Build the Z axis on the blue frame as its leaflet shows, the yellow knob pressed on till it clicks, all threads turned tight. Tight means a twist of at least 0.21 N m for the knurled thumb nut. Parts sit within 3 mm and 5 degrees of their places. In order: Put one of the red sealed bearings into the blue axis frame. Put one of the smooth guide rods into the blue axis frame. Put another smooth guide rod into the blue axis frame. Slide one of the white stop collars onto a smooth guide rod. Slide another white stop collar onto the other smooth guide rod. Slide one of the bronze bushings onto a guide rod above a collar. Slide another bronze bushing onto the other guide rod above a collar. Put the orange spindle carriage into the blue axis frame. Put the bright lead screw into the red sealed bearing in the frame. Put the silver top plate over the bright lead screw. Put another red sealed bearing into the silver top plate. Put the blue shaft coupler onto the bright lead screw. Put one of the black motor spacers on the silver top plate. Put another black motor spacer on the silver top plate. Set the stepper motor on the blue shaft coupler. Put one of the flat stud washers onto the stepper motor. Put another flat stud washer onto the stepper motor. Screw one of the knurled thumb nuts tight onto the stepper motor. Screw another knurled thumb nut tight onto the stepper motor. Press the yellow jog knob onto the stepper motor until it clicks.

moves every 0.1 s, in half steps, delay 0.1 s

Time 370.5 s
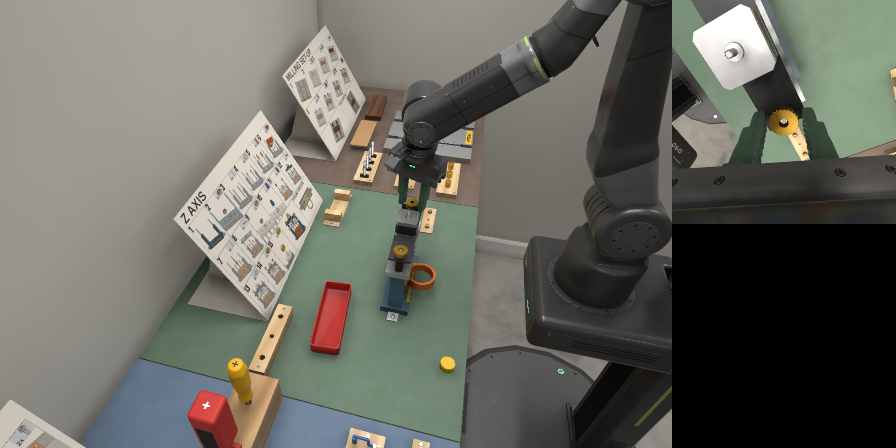C542 R538658440500600500413500550035e597533411

R502500501500378500500
R502500501500378500500
R502500501500378500500
R501498498502378501500
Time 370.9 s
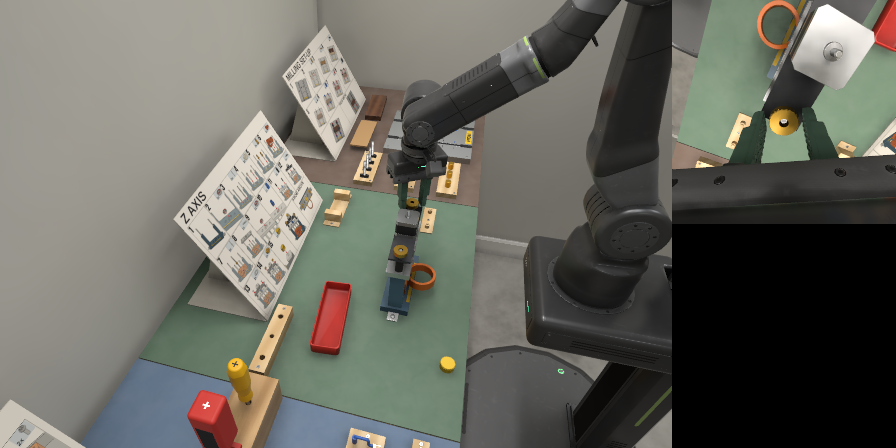C542 R538657440500600500407500463035e596533412

R501498498502386501500
R503500499500426500500
R502500501
hold
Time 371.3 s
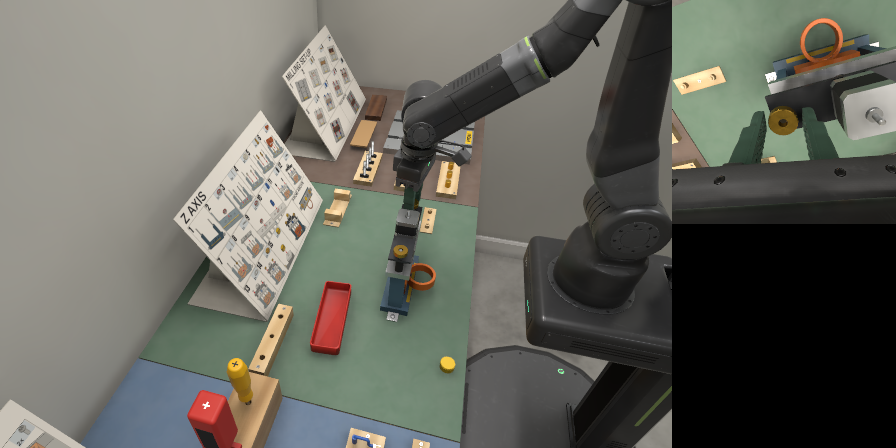C542 R538657440500600500458500409035e597533411

hold
R503500499500500500465
hold
hold
R500498500
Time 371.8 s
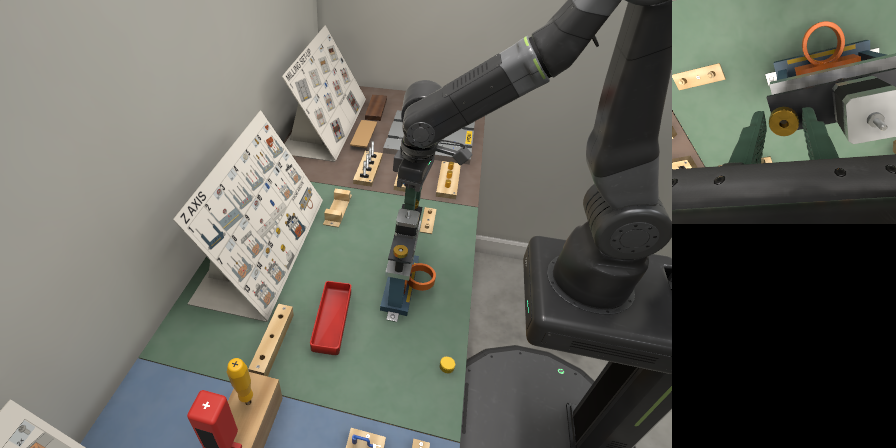C542 R538658440500600500460500409035e596533411

hold
hold
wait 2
R500498500500550500500
R500498500499600502500
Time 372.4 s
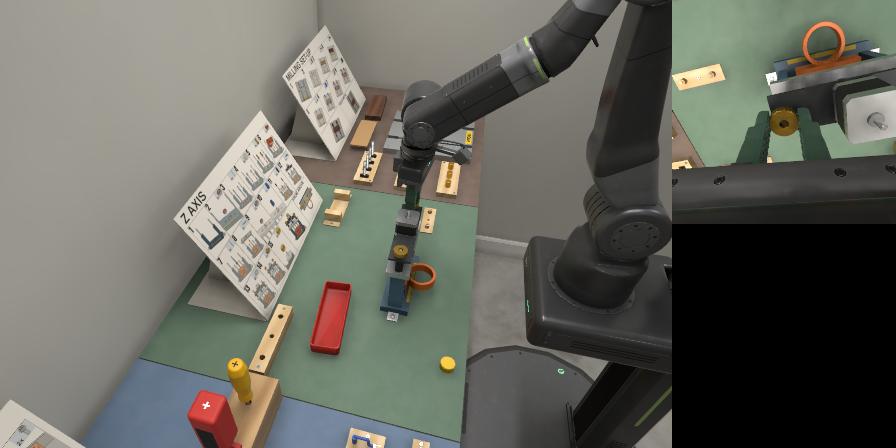C542 R538658440500600500456500410026e596533411

R500498500499620502500
R500498500500622500500
R500498500500622500500
R500498500500622500500
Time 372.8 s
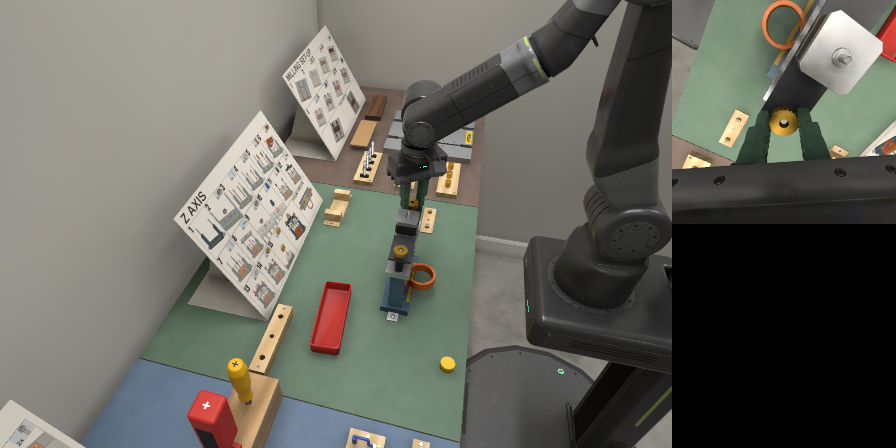C542 R538658440500600500403500476026e596533411

R500498500500622500500
R502498501500622500500
R502498501500622500500
R502498501500624500500
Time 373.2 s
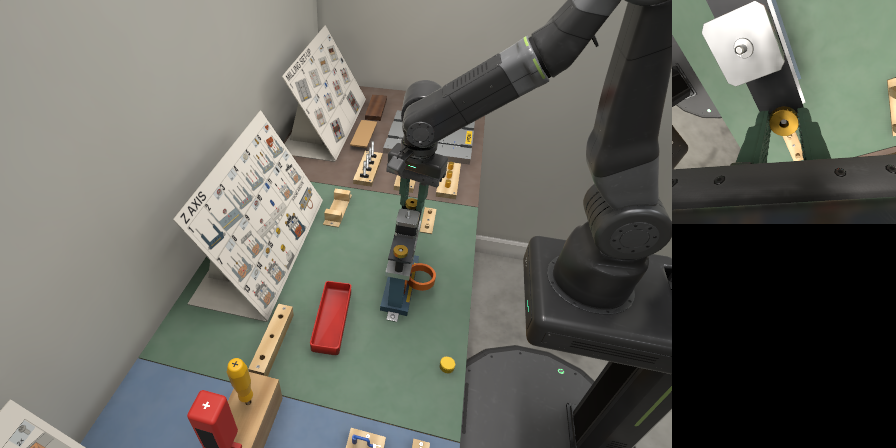C542 R538658440500600500421500561026e596533411

R503498499500624500500
R503498499500622500500
R503498499500622500500
R503498499500622500500
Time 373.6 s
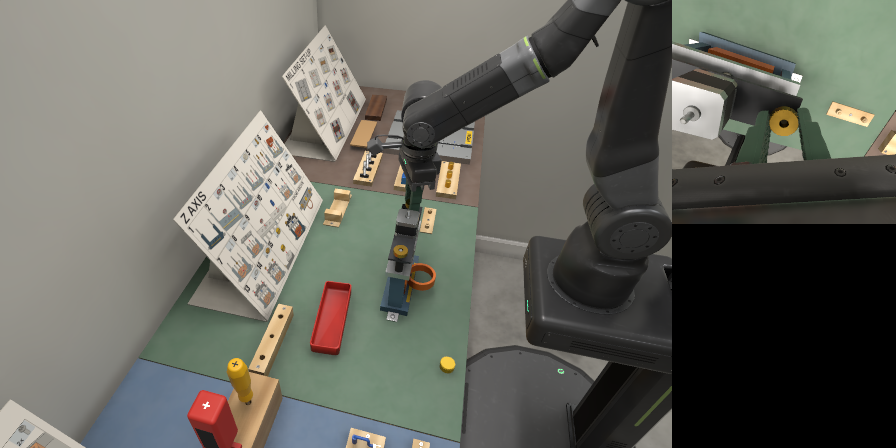C542 R538658440500600500498500600026e597533411

R503498499500622500500
R503498499500622500500
R503498499500622500500
R501498498500622500500
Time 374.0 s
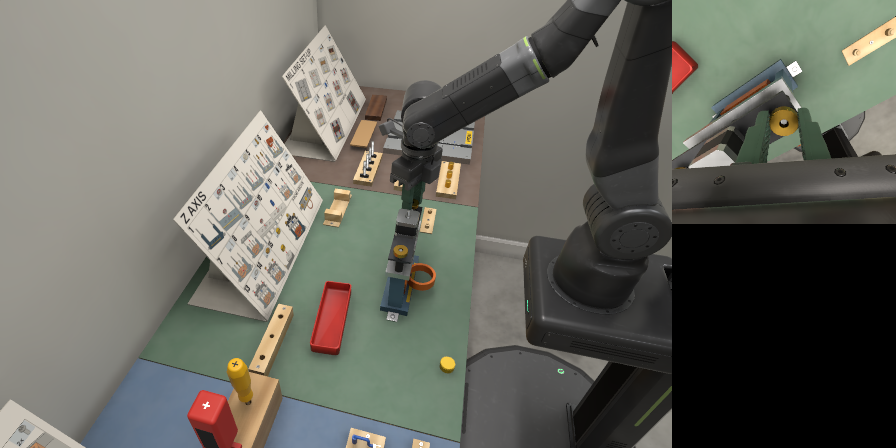C542 R538658440500600500577500564026e596533411

R501498498500622500500
R501498498500622500500
R501498498499622502500
R501498498499624502500
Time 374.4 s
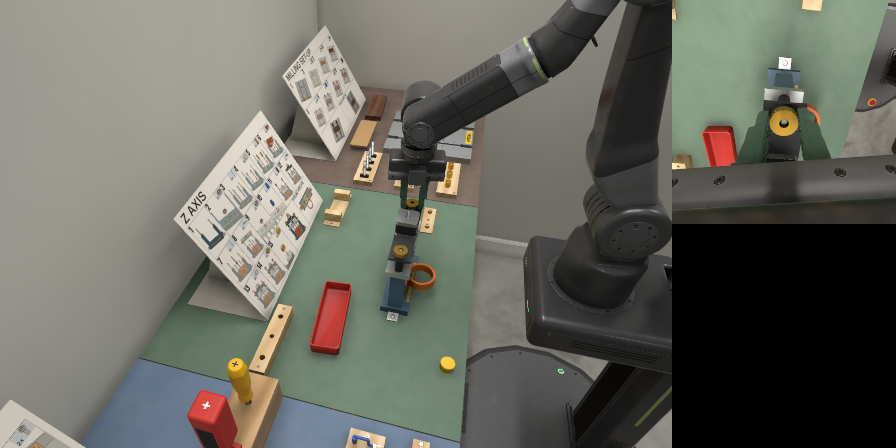C542 R538658440500600500598500479026e596533411

R501498498500624500500
R501498498500622500500
R501498498500622500500
R501498498500614500500
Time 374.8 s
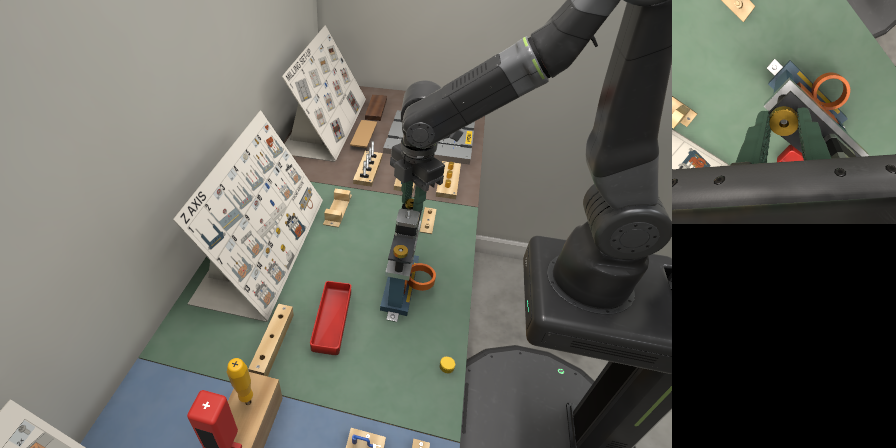C542 R538658440500600500545500410026e596533411

R501498498500572500500
R501498498499528502500
hold
R500498500500500500500
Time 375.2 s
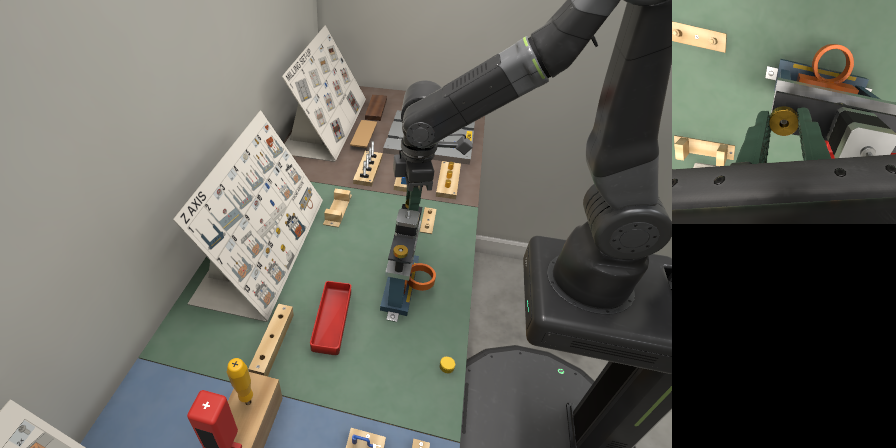C542 R538658440500600500502500400026e596533411

hold
R501498498500500500510
R501498498500498500509
hold
hold
